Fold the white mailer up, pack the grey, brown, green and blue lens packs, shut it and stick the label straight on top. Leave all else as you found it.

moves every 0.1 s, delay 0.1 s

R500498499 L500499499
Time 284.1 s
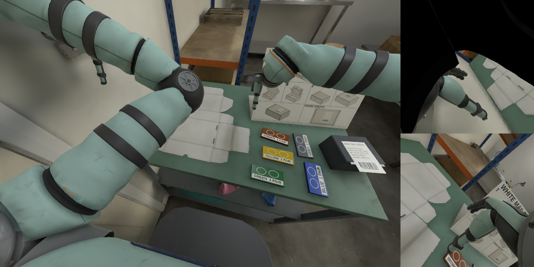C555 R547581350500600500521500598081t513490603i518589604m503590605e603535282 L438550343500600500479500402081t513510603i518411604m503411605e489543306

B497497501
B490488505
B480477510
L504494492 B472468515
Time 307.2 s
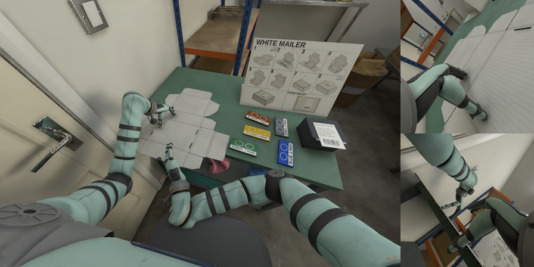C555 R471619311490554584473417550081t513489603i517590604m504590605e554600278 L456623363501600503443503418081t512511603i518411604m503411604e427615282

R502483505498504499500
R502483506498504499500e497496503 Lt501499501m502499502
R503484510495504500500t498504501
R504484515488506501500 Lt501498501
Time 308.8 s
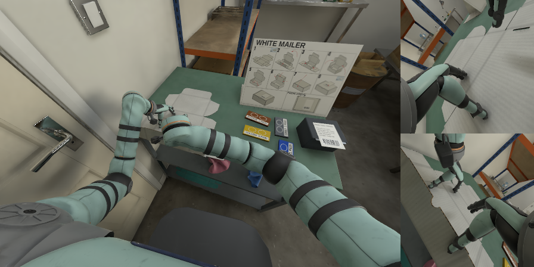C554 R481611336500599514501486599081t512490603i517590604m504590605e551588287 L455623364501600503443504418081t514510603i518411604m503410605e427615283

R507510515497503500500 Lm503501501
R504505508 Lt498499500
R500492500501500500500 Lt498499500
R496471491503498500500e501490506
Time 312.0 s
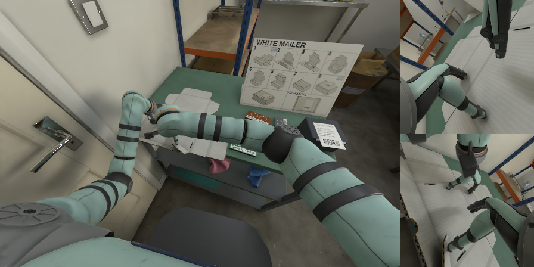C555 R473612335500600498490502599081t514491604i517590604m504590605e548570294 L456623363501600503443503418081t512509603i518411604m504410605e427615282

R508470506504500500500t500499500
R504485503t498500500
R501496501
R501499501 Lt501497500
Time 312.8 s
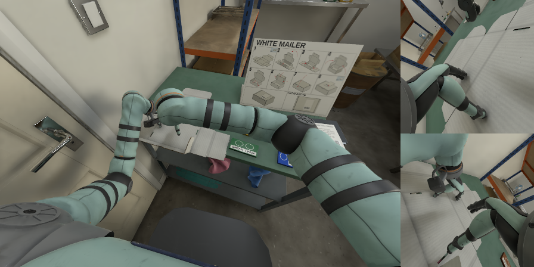C554 R476600338500600504490496599081t513490603i517590604m504590605e552564296 L455623363501600503443503418081t513508603i518411604m504410605e427615282

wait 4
Lm502503502
hold
Lm502503503
hold
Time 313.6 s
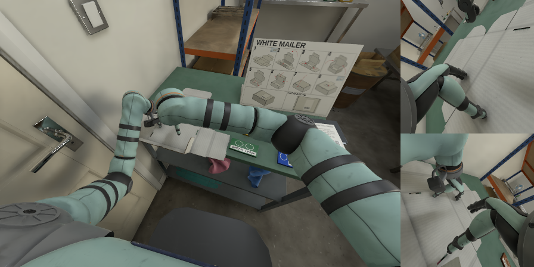C555 R476600338500600504490496599081t513490603i517590604m504590605e551564296 L456623363501600503443503418081t513509603i518411604m503410605e427615282

hold
hold
hold
Lt502497501
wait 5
Lt502497500
Lm503503501
hold
hold
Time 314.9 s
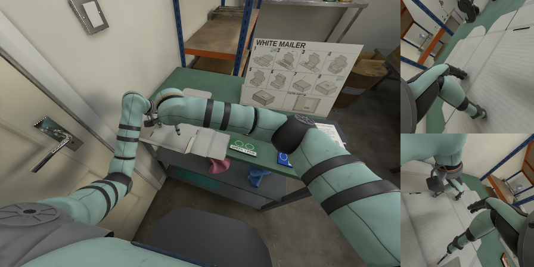C554 R476600338500600504490496599081t513490603i517590604m504590605e552564296 L455623363501600503443503418081t513508603i518411604m504410605e427615282

Lt502497501m502503502
hold
hold
Lm502503502
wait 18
Lt503497501
hold
hold
hold
hold
hold
hold
hold
hold
hold
hold
hold
hold
hold
Lm501503502
hold
hold
hold
hold
hold
Lm502503502
hold
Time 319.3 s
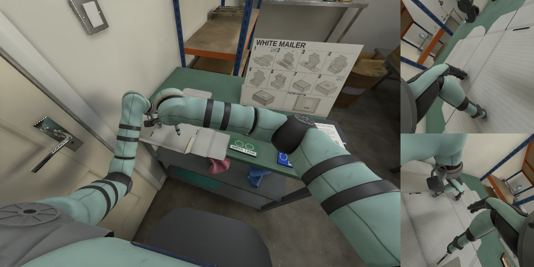C554 R476600338500600504490496599081t513490603i517590604m504590605e551564296 L456623363501600503443503418081t513508603i518411604m503410605e427615282

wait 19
Lm503503503
hold
hold
Lt503497500
hold
Lm502503501
hold
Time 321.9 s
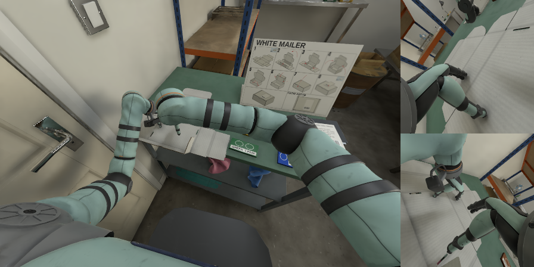C554 R476600338500600504490496599081t513490603i517590604m504590605e552564296 L455623363501600503443504418081t514508603i518411604m504410606e427615282

R514498501499503506500 L502505500
R533496501497508516500 L502497499497499501500
R545494501495512522500 L503492491497498501500t501499501
R548493500495513523500 L503489477498496501500t498503501
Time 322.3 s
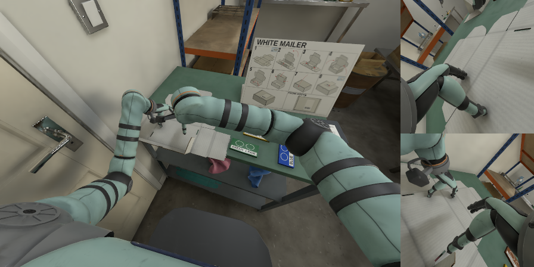C555 R485599338484599502498498600081t513490603i517590604m504590605e561567295 L456622362501600502444502417081t516506603i518411604m505412607e428614282

R546493498495512523500 L500490464499494501500t497504500m499499499
R544495498495512522500 L499495456499494501500m498498498e499514472
R541500500495512522500 L499502464500495500500t499502499
R537505503495512523500 L500509479502497499500m499498499
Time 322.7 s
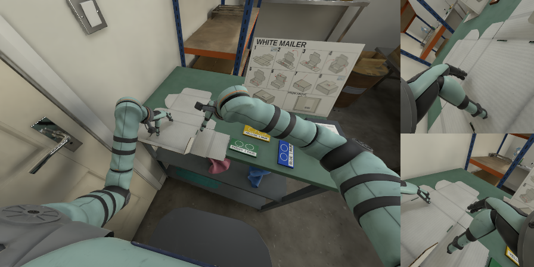C555 R503597338451587501516508598081t513490603i517590604m504590605e584576287 L456619347500600501451501413081t513509603i518411604m504412606e426619273

R532511506495511524500 L500510490506499497500
R526516508496511524500 L499505494512500495500
R520521508496510524500 L498501494516500494500
R516526509496510524500 L498501494517500494500
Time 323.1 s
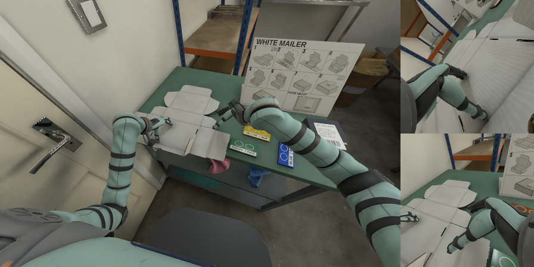C555 R515602342424564506527524593081t513490603i517590604m504590605e597588273 L455622343505599515453516413081t513511603i518411604m504410605e426623260

R513529510496510524500 L498501496513500495500e495503474
R511530511497510524500
R501523511498508517500 Lm500502501
R486510509499504507500
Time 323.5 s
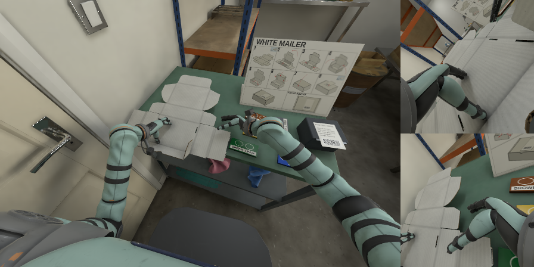C555 R520614347407534515528539588081t513490603i517590604m504590605e597602261 L455622342511595529454531417081t513510603i518411604m504409605e424625251

R476502508
R473500508 Lt501499500
R473499508 Lt501498500
R474499508 Lm499502500
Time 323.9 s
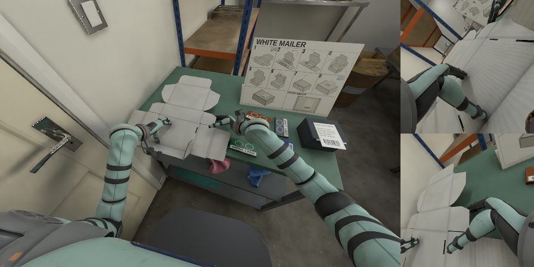C555 R510615351406531516529541587081t513490603i517590604m504590605e589605264 L455622342511595529454531417081t513511603i518411604m504410605e424625251

R476500507 Lt501496501
R478499507 Lt501495501
R479499506 Lt501494502
R481499505i501499501 Lt501493502
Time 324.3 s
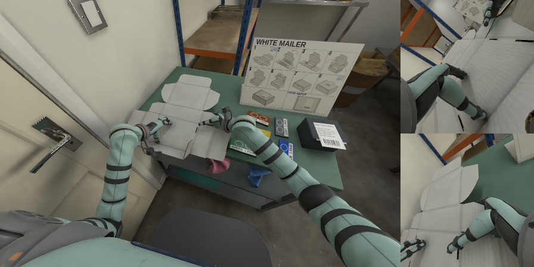C555 R500615355406531516529541587081t513490603i517590604m504590605e579605268 L455622342511595529454531417081t513510603i518411604m503409605e424625251

R486499503 L501502502495500502500e493497510
R492499501 L502502504487500505500t503493502
L502502505482500506500
L502501505481500506500t503495501m501500501
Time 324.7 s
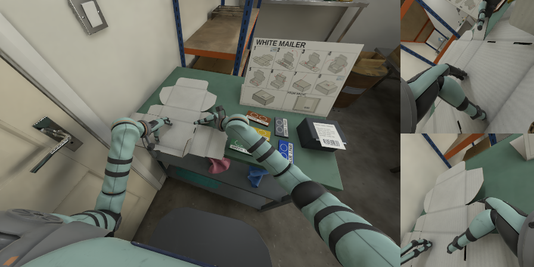C555 R496616356406531516529541587081t513490603i518590604m504590605e575605271 L456622343506598517453517414081t512509603i518411604m502411605e422623257

R499497499i501498501 L501503504484500506500
L501508503487500505500
Ri502495502 L500510501491500504500t500501500
R500497499 Lt499504500m501499502
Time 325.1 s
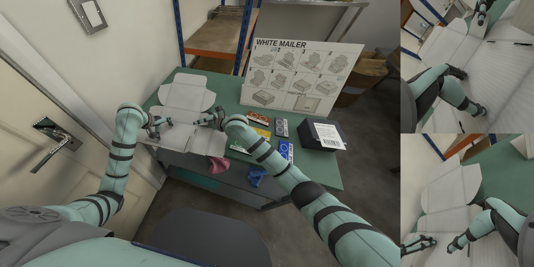C555 R495615356406531517529541587081t513490603i516593603m504590605e574605271 L456622344499600498452498412081t514506604i518411604m503412604e422619270

Ri503493503
L500510500t499503500m502499503
Ri503493503
Ri503493503
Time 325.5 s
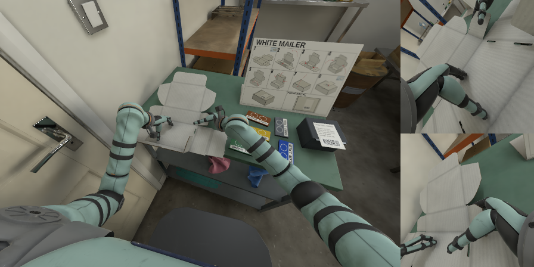C555 R495615356407531517529541586081t513490603i517591603m504590605e574605271 L456622345499600498453498412081t513510603i518411604m503412604e422619270

hold
Ri502493502 Lm502497502
R499498500
Ri502494502
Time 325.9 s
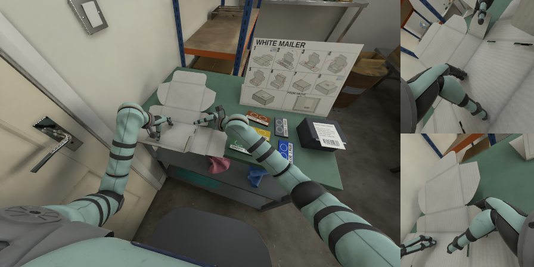C555 R496615357407531517529541586081t513490603i518588604m504590605e574605271 L456622345499600499453498412081t513510603i518411604m503412605e422619270

Lm503496502
Ri502496501
Ri501497501
R496495499500498500500 Lm503495502
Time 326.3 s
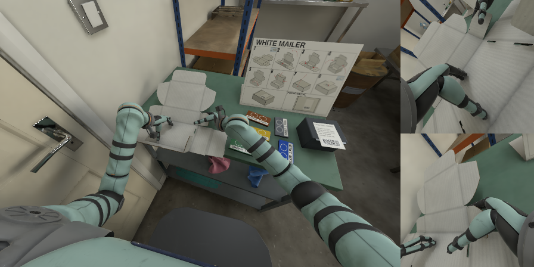C555 R496615357407532517529541586081t513490603i518587605m504590605e574605271 L456622345499600499453498412081t513510603i518411604m503412605e422619270

R492488496500496500500i501497501
R489483493501496500500
R488483489501496500500e503496503 Lm503495501
R488485486 Lm504495501
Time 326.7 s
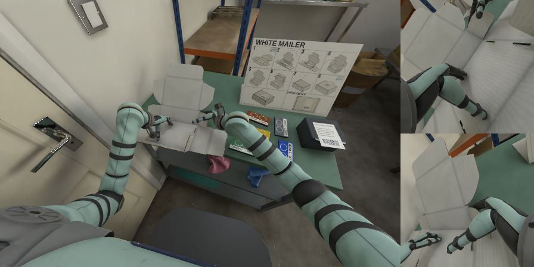C554 R494611354406532514527541587081t513489603i517590604m504590605e574604272 L455622345499600499453498412081t513510603i518411604m502411606e421619271

R489487484 L500511500494501501500
R491489482i503495502
R492492481 Lm504495500
R493494484 Lm504495500
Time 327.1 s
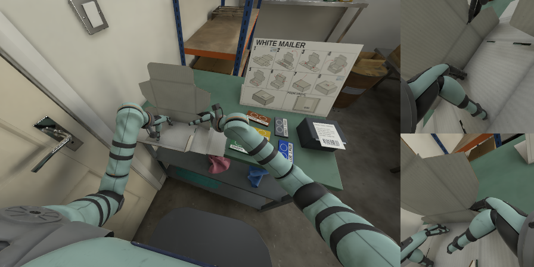C554 R491606347406532513526540588081t513489603i518588605m504592605e576605271 L456622345499600499453499412081t513510603i518411604m503411606e422619270

R495496491m500496501
R501498502m499494501 Lm504494500
R510501513m499493501
R518504516502496498500i503496501m499493501 Lm503493500
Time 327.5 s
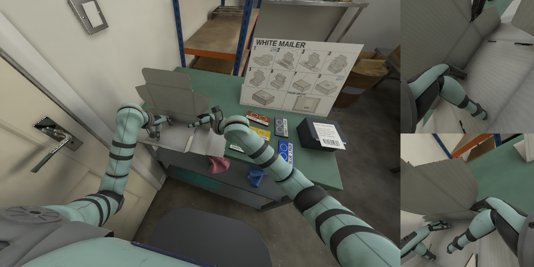C555 R491606346406531512525541588081t513490603i517588605m504593605e576607269 L456622345499600499453498412081t513510603i518411604m504411605e422619270

R524508511505491493500m500494501
R526511505507486489500i501499500m500499500
R526512500509483487500i500502499m500502500
R524510497509482485500i499504499
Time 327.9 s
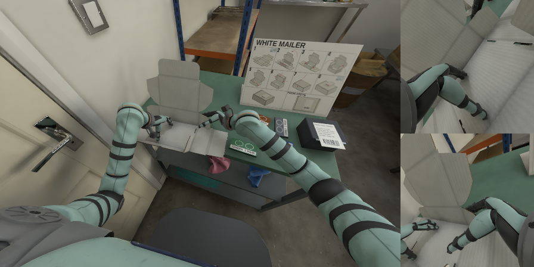C554 R501610349409542501515530594081t513490603i520583606m503587605e585600272 L456622345499600498453498412081t513510603i518411604m504410605e422619271

R520507495508483484500i499506498 Lm502494500
R513503492506483482500i499506498
R504497488503484480500i499505498
R495492486500488478500 Lm502494501
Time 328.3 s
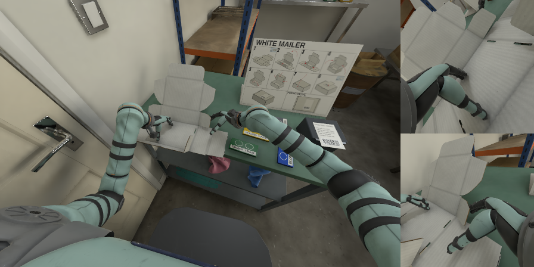C554 R509614345425565485495518598081t513490603i519588605m503589605e594591275 L456622345499600498453498412081t513510603i518411604m504410605e422619271

R488490486499492478500i499503499
R482490489500495478500
R476490493500498478500
R473491497501500480500
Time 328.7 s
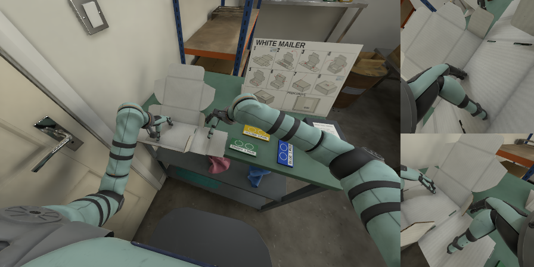C554 R504610339453585478491520598081t513489603i517591603m503589605e591579285 L456622345499600498453498412081t513510603i518411604m503410605e422619271

R473494501503501482500i501499500
R473497505504502486500
R474499509505502490500i501498501
R476503512506501493500
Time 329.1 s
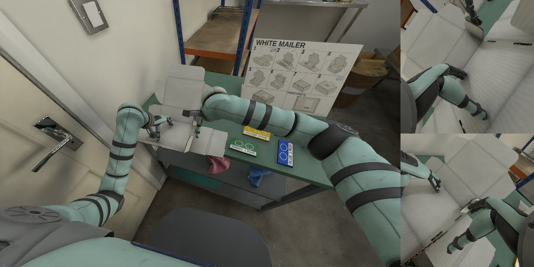C554 R493609340475595483498517599081t513489603i517590603m503589605e575569294 L456622345499600498453498412081t513510603i518411604m504410605e422619271

R480508515507501495500i501499501
R484513517506501496500
R489516518504501499500
R494514515i501500500
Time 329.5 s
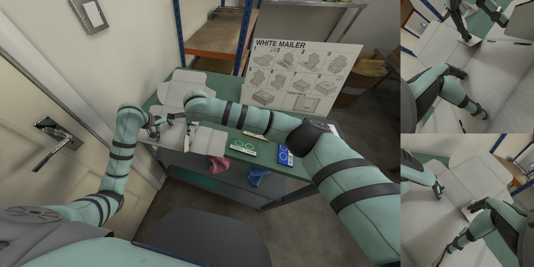C554 R485613346482598492501508600081t513489603i518589604m503589605e562568296 L456622345499600498453498412081t513510603i518411604m504410605e422619271

R498508509501500500500
R501495502501500500500
R503476496
R504464493i499500500
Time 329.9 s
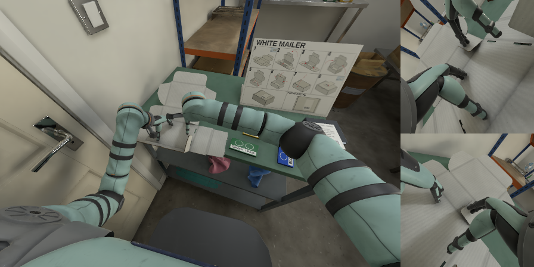C554 R484613348482598494501506600081t513489603i518589604m503589605e559569296 L456622345499600499453498412081t513510603i518411604m504410605e422619271

R504461492e509478505
R503469494e507480504 Lm501494500
R502485497
R501495500
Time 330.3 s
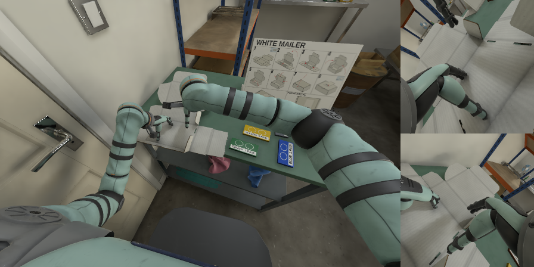C554 R485599345482598494501506600081t513489603i518589604m503589605e562561298 L456622345499600498453498412081t513510603i518411604m504410605e422619271

hold
hold
hold
hold
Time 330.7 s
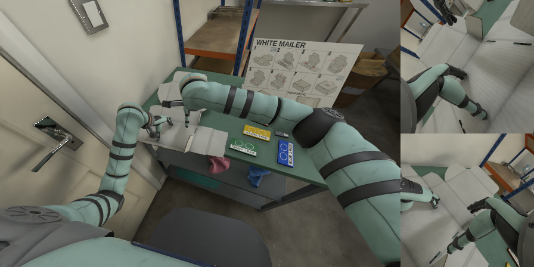C554 R485598345482598494501506600081t513489603i518589604m503589605e563560298 L456622345499600498453498412081t513510603i518411604m504410605e422619271

R504500504503490497500t500503501i500498501m500497500
R507501507506479495500t500508501i500492501m500492500
R509501507506476494500t500511501i500489501m500488500
R509500507506476494500t500512500i500490500m500488500
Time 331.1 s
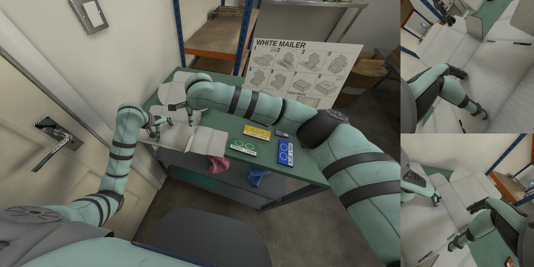C554 R487599347488599497481501598077t513494604i517583606m503584605e565561297 L456622345499600498453498412081t513510603i518411604m503410605e422619271

R510501507507477494500t500512500i500494499m500488500
R509501507507477494500t500512500i500493499m500488500
R509501507506476493500t500513500i500490500m500488500
R509501507506476493500t500506500i500489500m500495500
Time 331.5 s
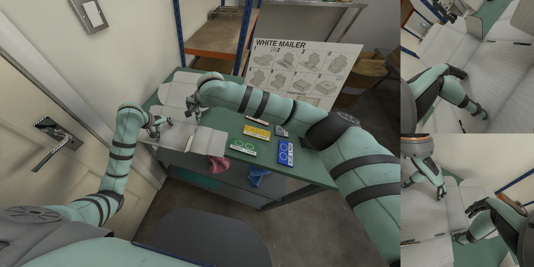C554 R491599349498600505447495585049t513509605i517573606m503569605e571562297 L456622345499600498453498412081t513510603i518411604m503410605e422619271

R509501507507476494500t500504500i500496500m500496500
R509501506506478494500t500503500i500496500
R506500504504487497500t500509499i500494499m500496499
R502499502501496499500t500501500i500497500m500499500
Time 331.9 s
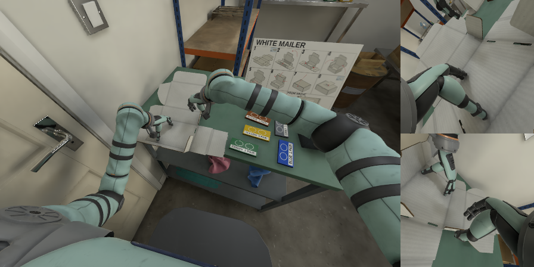C554 R495599352504599515422494562036t513515605i517565606m503563605e575563296 L456622345499600498453498412081t513510603i518411604m503410605e422619271

Rt500507499i500494499m500497499 Lm502495501
R500500501t500497500i500501500m500501500
hold
hold
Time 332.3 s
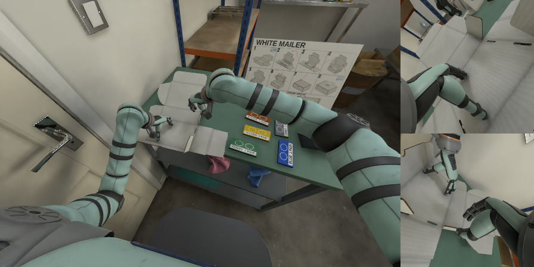C554 R495599352504599515421494561029t513519604i517560605m503562605e575563296 L456622345499600498453498412081t513510603i518411604m504410605e422619271

R501515501t500504500i500496500m500496500
R502529502t500504500
R502531502t500504500
R502527501t500503500i500496500m500496500
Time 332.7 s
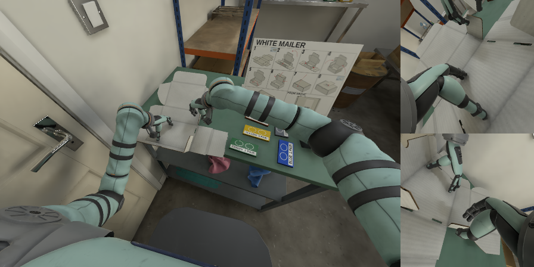C554 R496607352504599515421494561026t513520604i517558605m503559605e575567295 L456622345499600498453498412081t513510603i518411604m504410605e422619271

R501516501t500503500i500496500m500496500
Rt500503500i500496500m500496500
R500500501t500503500i500496500m500496500 Lm501494501
Rt500503500i500496500m500496500
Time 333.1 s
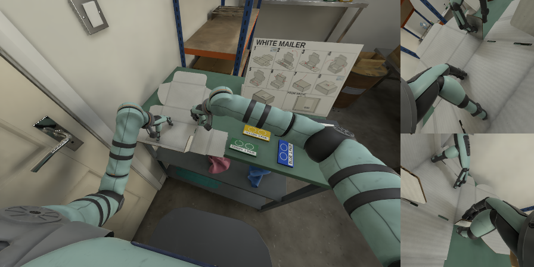C554 R496613352504599515421494561018t513523604i517554605m503555605e575571293 L456622345499600498453498412081t513510603i518411604m504410605e422619271

Rt500503500i500496500m500496500
Rt500504500i500495500m500496500
Ri500495500m500496500
Rt500504500i500495500m500496500
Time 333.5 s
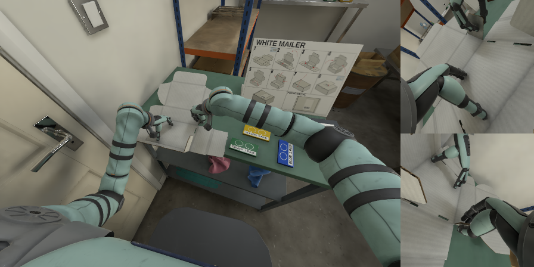C554 R496613352504599515421494561010t513527604i517549605m503550605e575571294 L456622345499600498453498412081t513510603i518411604m503410605e422619271

Rt500504500i500495500
Rt500501500m500499500 Lm502494500
Rt500507498i500496498m500497499
Rt501514495i500493496m501495497
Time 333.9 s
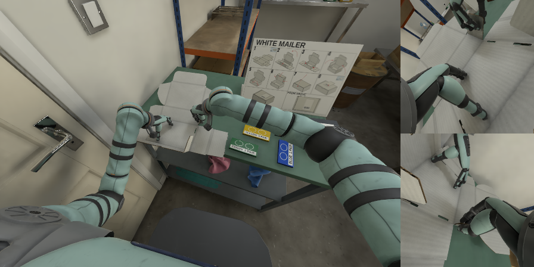C554 R496613352504599515421494561006t513528605i517543605m503549606e575571294 L456622345499600498453498412081t513510603i518411604m503410605e422619271

Rt502518493i499491495m501493496
Ri499493496m501492496
Ri499492496m500491496
hold
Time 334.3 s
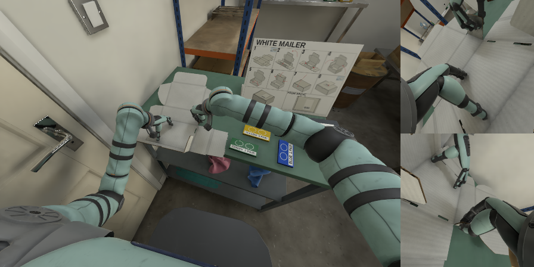C554 R496613352504599515421494561001t512531603i516541604m504549605e575571294 L456622345499600498453498412081t513510603i518411604m504410605e422619271

R500500500m500491496
R496501497t504515494
R491502494
R489504493
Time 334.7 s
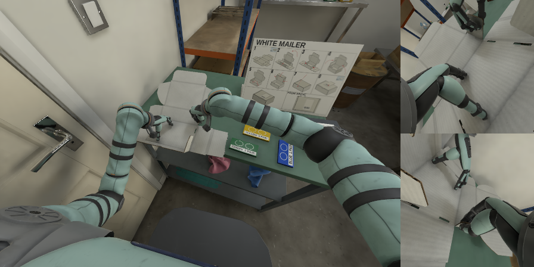C554 R494613351504599516421494561001t511532603i516541603m504548605e574571294 L456622345499600498453498412081t513510603i518411604m504410605e422619271

R489506493
R489508494500501500500
R490509496500504501500
R491510498500507502500i501490496m500495499
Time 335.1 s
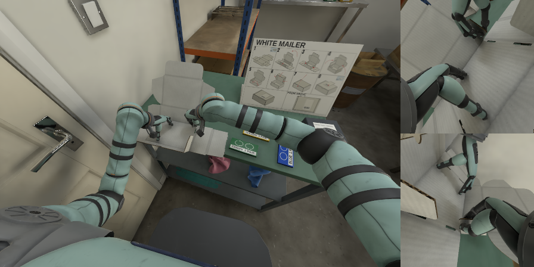C554 R489616348505599516422494562000t512532603i516542604m504546604e571573294 L456622345499600498453498412081t513510603i518411604m504410605e422619271

R492510499500510502500
R493509501500513502500
R494509501500515502500
R496509501500511502500 Lm501495501
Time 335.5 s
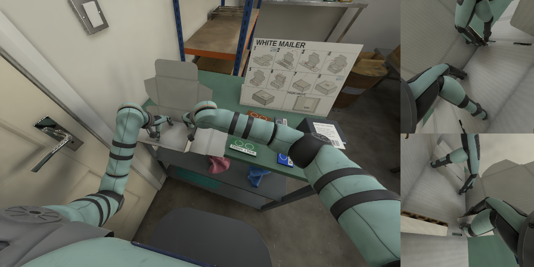C554 R486620348504599516433491574000t512533603i517543605m504545604e567577293 L456622345499600498453498412081t513510603i518411604m503410605e422619271

R498510501500506502500
R499511501500503501500
R500512501
Rt505513495i499490495m500497498
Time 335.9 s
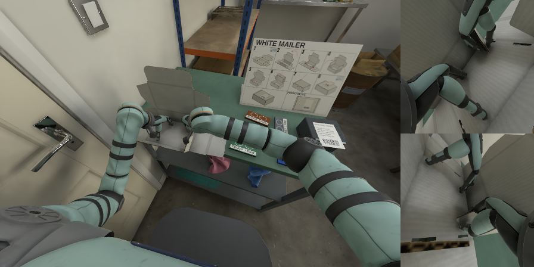C554 R485623348504599516440490579000t512533603i518542605m504544604e564580292 L456622345499600498453498412081t513510603i518411604m503410605e422619271

Rt503514494 Lm502496500
hold
hold
R501509502 L498490499496499501500t500498501i500503501m502502501
L495469496498498501500t500492501i500508501m501509501
